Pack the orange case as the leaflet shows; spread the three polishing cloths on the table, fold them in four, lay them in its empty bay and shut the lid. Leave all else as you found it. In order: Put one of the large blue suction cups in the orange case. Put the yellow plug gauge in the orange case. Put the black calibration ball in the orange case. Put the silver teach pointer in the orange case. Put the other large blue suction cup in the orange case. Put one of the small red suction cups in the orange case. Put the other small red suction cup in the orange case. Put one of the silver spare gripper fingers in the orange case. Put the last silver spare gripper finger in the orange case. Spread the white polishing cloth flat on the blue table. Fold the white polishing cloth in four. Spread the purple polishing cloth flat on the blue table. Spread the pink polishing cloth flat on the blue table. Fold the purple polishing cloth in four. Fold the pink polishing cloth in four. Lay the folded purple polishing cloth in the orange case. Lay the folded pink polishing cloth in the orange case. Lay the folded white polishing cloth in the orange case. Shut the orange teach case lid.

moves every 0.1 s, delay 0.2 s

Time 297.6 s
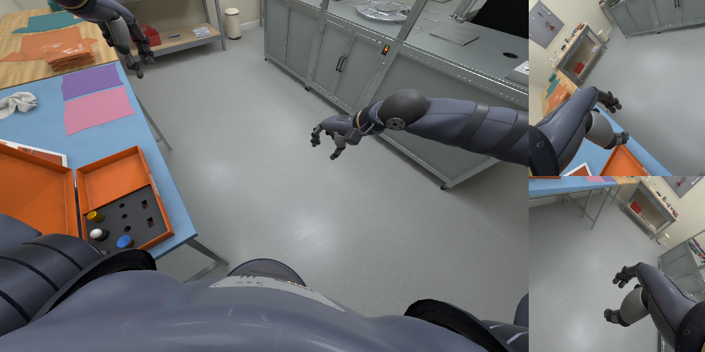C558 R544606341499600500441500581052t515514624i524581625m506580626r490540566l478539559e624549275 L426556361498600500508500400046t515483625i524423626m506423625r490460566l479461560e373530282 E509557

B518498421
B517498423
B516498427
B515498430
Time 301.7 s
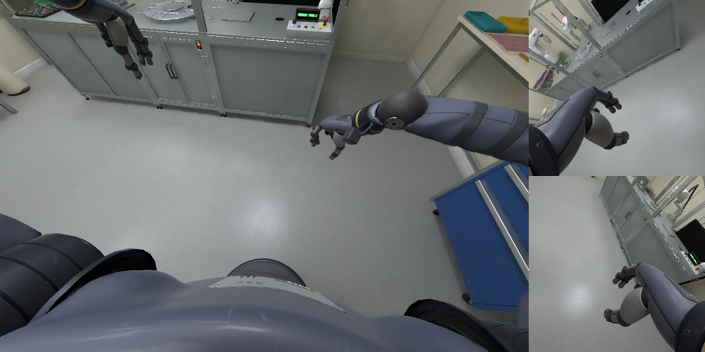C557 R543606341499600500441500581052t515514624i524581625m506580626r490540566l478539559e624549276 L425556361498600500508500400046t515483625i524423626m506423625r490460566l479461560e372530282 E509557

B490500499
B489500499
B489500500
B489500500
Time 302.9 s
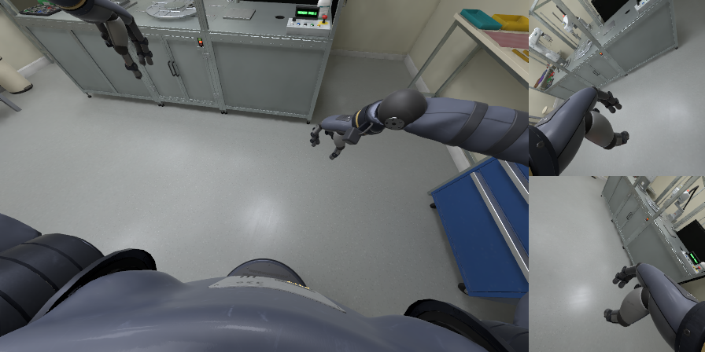C557 R543606341499600500441500581052t515514624i524581625m506580626r490540566l478539559e624549276 L425556361498600500508500400046t515483625i524423626m506423625r490460566l479461560e372531282 E509557

B491500500
B492500500
B493500500
B494500500
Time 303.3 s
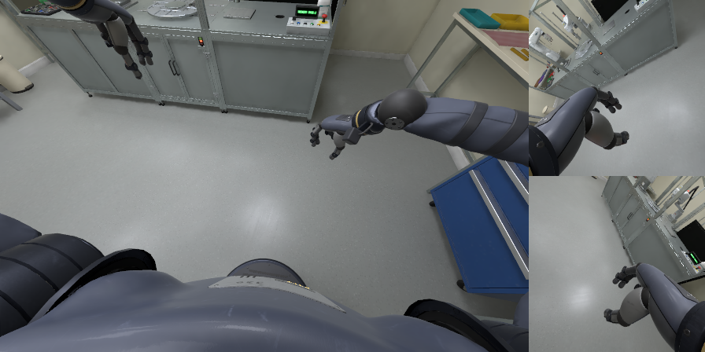C557 R543606341499600500441500581052t515514624i524581625m506580626r490540566l478539559e624549276 L425556361498600500508500400046t515483625i524423626m506423625r490460566l479461560e372531282 E509557

B495500501
B495500501
B496500501
B497500501
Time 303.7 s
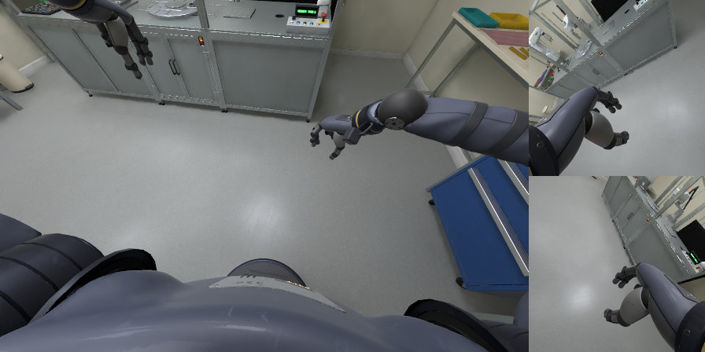C557 R543606341499600500441500581052t515514624i524581625m506580626r490540566l478539559e624549276 L425556361498600500508500400046t515483625i524423626m506423625r490460566l479461560e372530282 E509557

hold
hold
hold
B500500500
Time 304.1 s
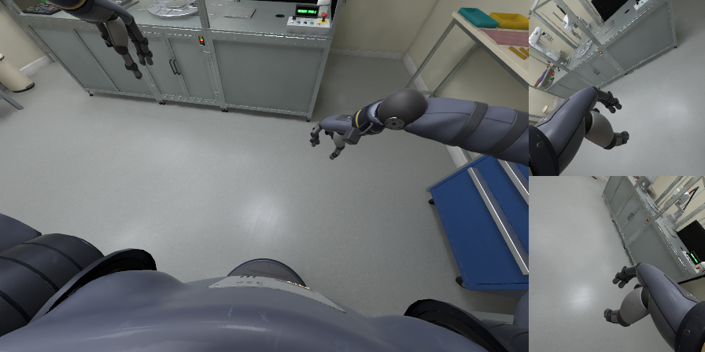C557 R543606341499600500441500581052t515514624i524581625m506580626r490540566l478539559e624549276 L425556361498600500508500400046t515483625i524423626m506423625r490460566l479461560e372531282 E509557

hold
hold
hold
hold
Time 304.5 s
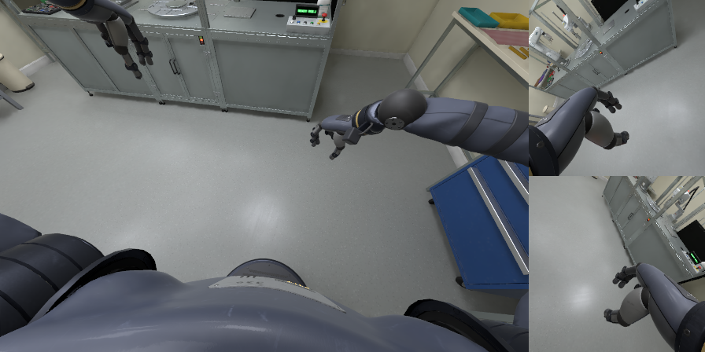C557 R543606341499600500441500581052t515514624i524581625m506580626r490540566l478539559e624549276 L425556361498600500508500400046t515483625i524423626m506423625r490460566l479461560e372530282 E509557

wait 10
E504499
E523497
E552493
E576490
E583490
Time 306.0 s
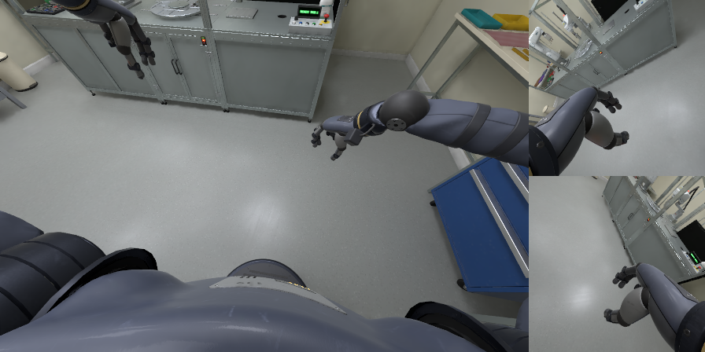C557 R546606340499600500443500582052t515514624i524581625m506580626r490540566l478539559e625549273 L428556363498600500506500400046t515483625i524423626m506423625r490460566l479461560e373531285 E510557

E567492
hold
hold
hold
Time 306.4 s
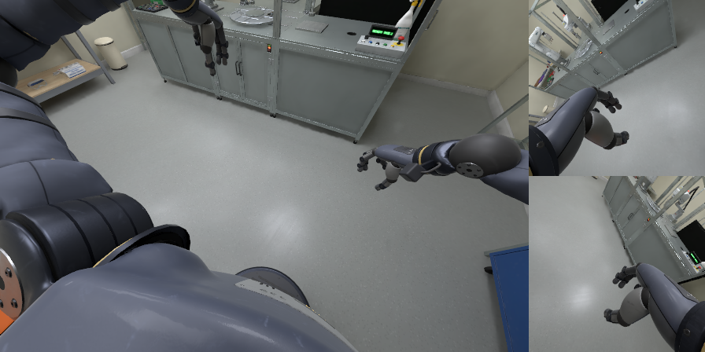C555 R576606320499600500471500596052t515514624i524581625m506580626r490540566l478539559e630550231 L472557377498600500475500403046t515483625i524423626m506423625r490460566l479461560e396531321 E528555

hold
hold
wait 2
B500500504
B500500517
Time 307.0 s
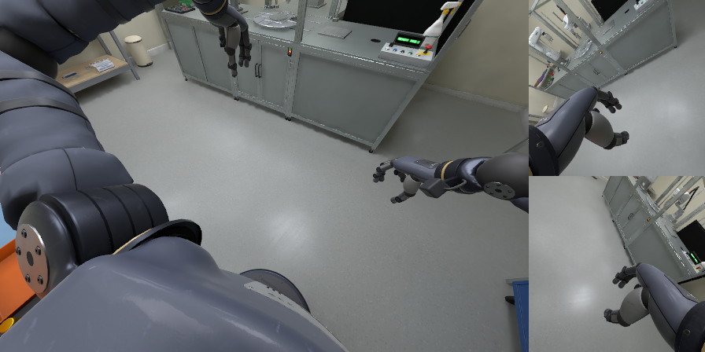C555 R582607314499600500477500597052t515514624i524581625m506580626r490540566l478539559e630550223 L481557379498600500469500405046t515483625i524423626m506423625r490460566l479461560e401531327 E532554

L499500500 B500500536
R498500501 B500500552
L497500501 B500500562
R500501502 L499501501 B497500573
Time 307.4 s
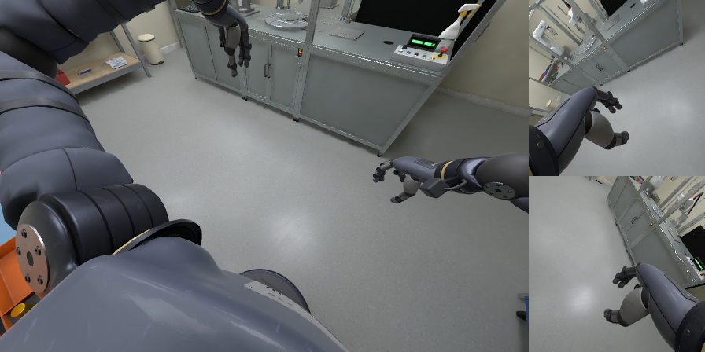C555 R582607315499600500477499597052t515513624i524581625m506580626r490540566l478539559e630550221 L480556379498600501469500405046t515483625i524423626m506423625r490460566l479461560e402531328 E532554

R497498499 B498500564
B500500551
L503499499 B501500535
B501500516
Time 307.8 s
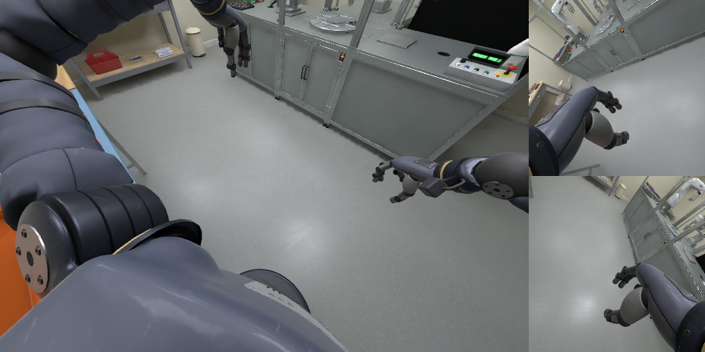C555 R582606315500600500477500597052t515513624i524581625m506580626r490540566l478539559e631550221 L480557379499600500469500405046t515484625i524423626m506423625r490460566l479461560e404532328 E532554

R504501499 L505500501 B496500499
B486500485
B473501473
B461502461
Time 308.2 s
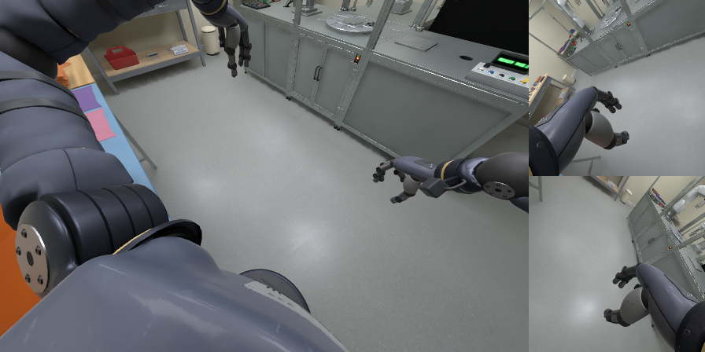C555 R582607314499600500477500597052t515513624i524581625m506580626r490540566l478539559e630550223 L481557379498600500469499405046t515484625i524423626m506423625r490460566l479461560e400531326 E532554

R499498496 L500497495 B450503453
B442503447
B437503444
R499499499 B435504441
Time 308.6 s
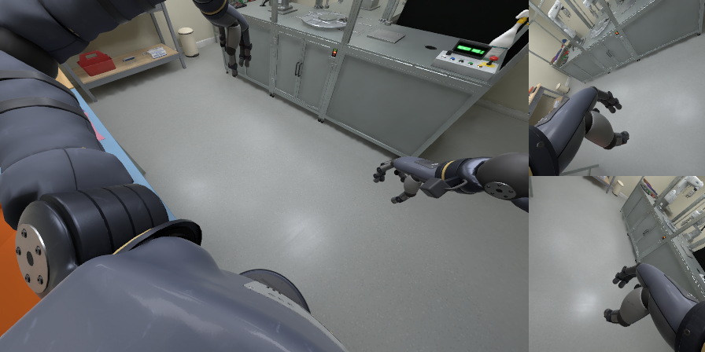C555 R582607314499600500477500597052t515513624i524581625m506580626r490540566l478539559e631550228 L481557379498600500469500405046t515484625i524423626m506423625r490460566l479461560e401531327 E532554

B435504440
L500500500 B438504444
B444503451
B453502458
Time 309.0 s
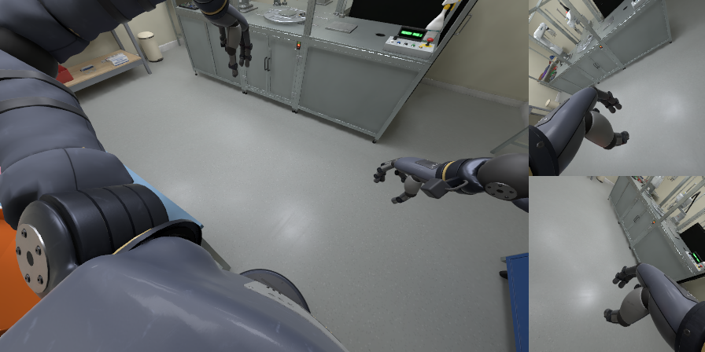C555 R582607314499600500477500597052t515513624i524581625m506580626r490540566l478539559e632550228 L481556379498600501469500405046t515484625i524423626m506423625r490460566l479461560e401531328 E532554

L499502503 B463502467
R499501503 B474501477
L500502503 B487501490
R500501503 L499501502 B497501502
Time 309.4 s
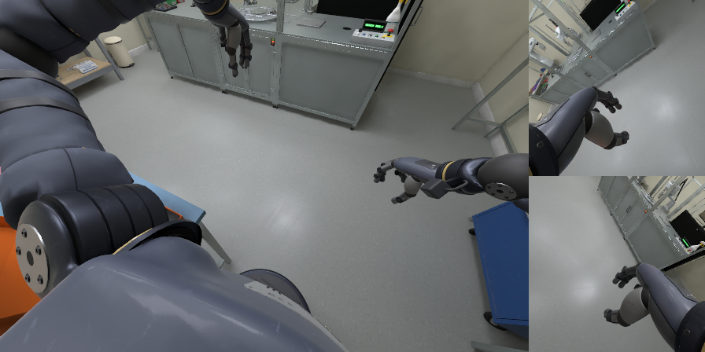C554 R582606314500600501477499597052t515513624i524581625m506580626r490540566l478539559e631550226 L481556379498600501469500405046t515484625i524423626m506423625r490460566l479461560e402531328 E532554

B501501511
B501501520
B500501530
R498499499 L498499498 B500501540
